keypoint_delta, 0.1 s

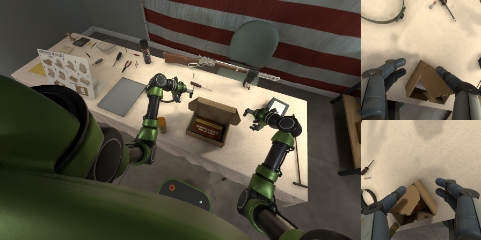R 394 697 396, -6 93 36, 55 34 -77, 59, tips 0 -39 146, 12 38 147, -12 38 147. L 26 700 562, 33 93 19, 94 -34 7, 60, tips 0 39 145, 12 -38 147, -12 -38 146. Base. Head 24 60. Camera 1627, 0 87 50, 100 0 0

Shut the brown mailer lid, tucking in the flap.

R497493552462502474457501481t500500500i500500500m500500500 L542492532511499456504505454t500500500i500500500m500500500 B500500500 E499500
